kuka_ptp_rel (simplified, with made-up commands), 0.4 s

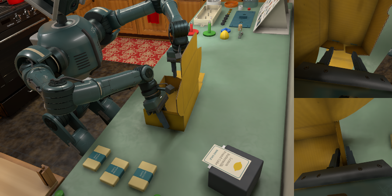R joints 101 31 -109 104 -110 76 71, 519 -130 29, 42 -12 -90, 7 -98 17, 19. L joints 106 28 -103 88 -76 84 -31, 498 113 85, 2 -1 -100, -100 -2 -2, 57. Torso joints 324. Base. Camera 817 -742 675, -41 68 -61, 90 43 -12

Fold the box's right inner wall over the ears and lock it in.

R: PTP_REL {A1 -0.06, A2 -0.03, A3 -0.05, A4 0.06, A5 -0.18, A6 -0.03, A7 0.27}
R: GRIP(15.6)
